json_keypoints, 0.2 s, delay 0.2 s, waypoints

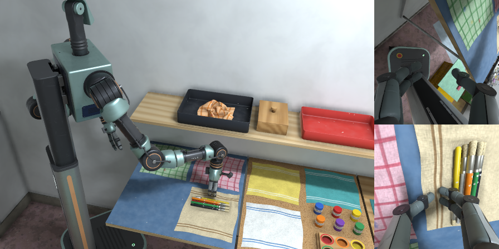R 479 -411 799, -10 -11 -99, -67 -72 15, 8, tips 0 -13 145, 12 12 147, -12 12 147. L 187 92 834, 14 -54 -83, 1 -84 55, 59, tips 0 39 146, 12 -38 146, -12 -38 146. Base. Camera -216 -1330 1975, 42 71 -56, 87 -49 2
{"right": {"points": [491.1, -397.3, 917.7, 487.9, -400.5, 797.0, 469.2, -420.6, 801.2], "thumb": [0.0, -12.8, 145.3], "index": [11.5, 12.0, 146.5], "middle": [-11.5, 12.0, 146.5]}, "left": {"points": [169.8, 157.4, 933.3, 187.3, 59.3, 855.6, 186.4, 125.7, 812.1], "thumb": [0.0, 38.8, 145.6], "index": [11.5, -37.7, 146.4], "middle": [-11.5, -37.7, 146.4]}, "base": [0.0, 0.0, 0.000]}

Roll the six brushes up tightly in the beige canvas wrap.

{"right": {"points": [489.2, -400.6, 916.9, 488.2, -400.5, 795.9, 467.3, -423.0, 800.0], "thumb": [0.0, -15.8, 145.3], "index": [11.5, 14.0, 146.5], "middle": [-11.5, 14.0, 146.5]}, "left": {"points": [170.0, 157.1, 933.3, 187.6, 59.0, 855.6, 186.7, 125.5, 812.1], "thumb": [0.0, 39.1, 145.6], "index": [11.5, -38.0, 146.4], "middle": [-11.5, -38.0, 146.4]}, "base": [-0.1, -0.2, -0.001]}
